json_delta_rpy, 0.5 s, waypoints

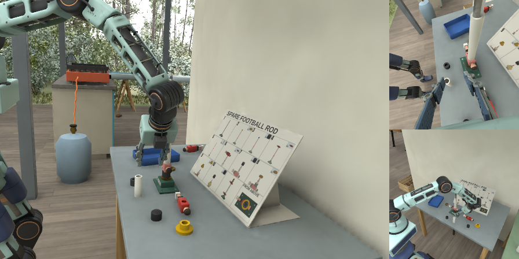R 516 -217 134, 2 60 -80, 100 -3 0, 56. Base. Camera 312 -1082 453, 36 90 -23, 93 -35 7

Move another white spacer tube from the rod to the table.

{"arm": {"position": {"x": 75.4, "y": 36.9, "z": 115.7}, "rotation": {"roll": 0.2, "pitch": 0.1, "yaw": 0.1}}, "base": {"forward": 0.1, "left": 0.2, "turn_left": 0.0}}
